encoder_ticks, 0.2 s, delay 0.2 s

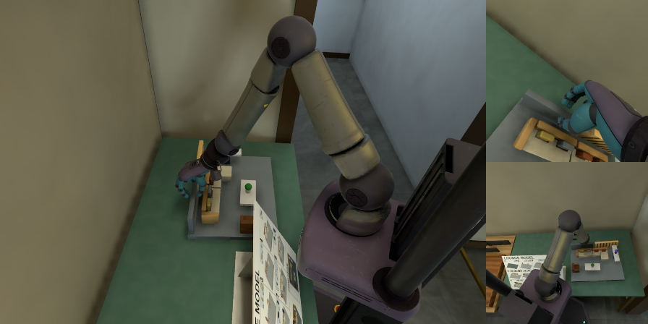R joints 12 44 6 113 112 18 -143, 536 20 118, -1 1 -100, 89 45 0, 26, tips 15 27 125, 24 67 126, 6 67 125, -10 40 66, -22 40 59. Torso joints 796. Base. Camera 112 560 889, 31 -67 -68, -89 -45 4
2182,2545,2112,3328,3319,2257,418,26,15,27,125,24,67,126,6,67,125,-10,40,66,-22,40,59,796,0,0,2048

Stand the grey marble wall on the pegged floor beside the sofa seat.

2241,2362,2156,3454,3126,2242,608,60,15,9,125,24,85,126,6,85,125,-10,40,66,-22,40,59,796,0,0,2048
